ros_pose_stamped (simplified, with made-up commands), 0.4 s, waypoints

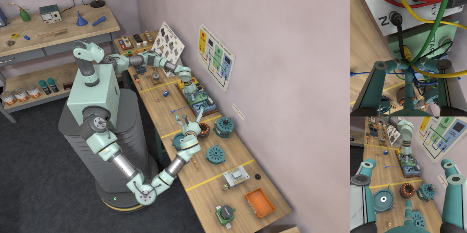R 503 -86 302, 15 93 -34, 97 -20 -11, 142, tips 0 -82 147, 71 41 147, -71 41 147. L 573 278 65, 29 -11 -95, 78 60 17, 8, tips 0 14 132, 6 -4 138, -13 -6 133. Base. Camera 370 -792 1220, 4 62 -78, 100 -7 0
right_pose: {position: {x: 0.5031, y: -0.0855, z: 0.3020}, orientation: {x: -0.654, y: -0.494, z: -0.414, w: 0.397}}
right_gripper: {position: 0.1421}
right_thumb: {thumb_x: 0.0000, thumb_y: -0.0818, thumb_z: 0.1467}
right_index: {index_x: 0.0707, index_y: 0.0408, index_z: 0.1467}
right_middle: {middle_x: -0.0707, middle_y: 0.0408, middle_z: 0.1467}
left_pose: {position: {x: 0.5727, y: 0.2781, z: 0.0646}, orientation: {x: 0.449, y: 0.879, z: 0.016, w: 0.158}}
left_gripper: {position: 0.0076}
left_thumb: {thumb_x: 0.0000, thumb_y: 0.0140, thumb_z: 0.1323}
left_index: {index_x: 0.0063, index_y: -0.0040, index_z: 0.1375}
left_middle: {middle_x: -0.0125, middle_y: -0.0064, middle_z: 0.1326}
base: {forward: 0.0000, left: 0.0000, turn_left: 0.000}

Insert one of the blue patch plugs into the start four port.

right_pose: {position: {x: 0.5034, y: -0.0855, z: 0.3019}, orientation: {x: -0.654, y: -0.494, z: -0.414, w: 0.397}}
left_pose: {position: {x: 0.5727, y: 0.2780, z: 0.0630}, orientation: {x: 0.449, y: 0.879, z: 0.016, w: 0.158}}
left_gripper: {position: 0.0302}
left_thumb: {thumb_x: 0.0000, thumb_y: 0.0217, thumb_z: 0.1331}
left_index: {index_x: 0.0227, index_y: -0.0129, index_z: 0.1282}
left_middle: {middle_x: -0.0185, middle_y: -0.0109, middle_z: 0.1323}
base: {forward: 0.0001, left: -0.0001, turn_left: 0.000}
